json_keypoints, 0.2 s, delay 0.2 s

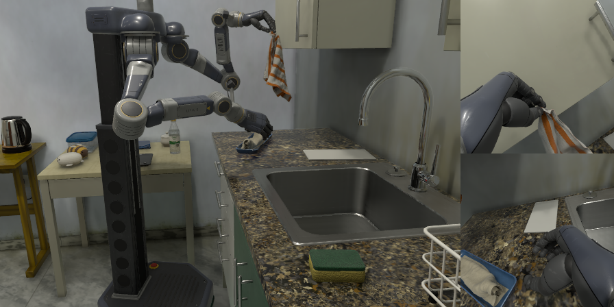R 464 -77 1032, 0 76 -65, 100 0 0, 42, tips 15 18 124, 21 75 125, 4 76 125, -13 76 122, -28 77 109. L 508 206 1389, 70 -14 -70, -71 0 -70, 0, tips 13 -47 123, 22 -54 127, 3 -47 125, -13 -47 122, -28 -49 109. Base. Camera 548 -1464 1334, -13 95 -27, 99 13 -1
{"right": {"points": [464.1, -168.6, 1109.0, 433.0, -77.0, 1031.6, 494.9, -76.8, 1031.6], "thumb": [14.9, 18.4, 124.5], "index": [20.9, 75.0, 125.4], "middle": [3.6, 75.8, 125.0], "ring": [-12.7, 75.8, 122.0], "little": [-27.9, 77.4, 109.2]}, "left": {"points": [424.0, 223.3, 1473.5, 500.7, 206.3, 1382.2, 514.9, 206.3, 1396.3], "thumb": [13.2, -46.8, 123.2], "index": [22.1, -54.3, 126.7], "middle": [3.1, -47.0, 124.7], "ring": [-12.8, -47.3, 121.7], "little": [-27.9, -49.0, 108.8]}, "base": [0.0, 0.0, 0.000]}

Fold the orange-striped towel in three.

{"right": {"points": [462.0, -172.7, 1109.2, 430.9, -80.7, 1032.1, 493.0, -80.6, 1032.2], "thumb": [15.0, 18.9, 124.5], "index": [20.9, 75.1, 125.4], "middle": [3.6, 75.8, 124.9], "ring": [-12.6, 75.8, 122.0], "little": [-27.9, 77.6, 109.2]}, "left": {"points": [421.0, 217.7, 1475.4, 497.9, 201.2, 1384.2, 512.0, 201.2, 1398.3], "thumb": [19.1, -76.4, 106.4], "index": [19.1, -31.6, 116.5], "middle": [4.7, -39.1, 120.1], "ring": [-12.8, -48.1, 121.7]}, "base": [-28.9, -66.1, 0.044]}
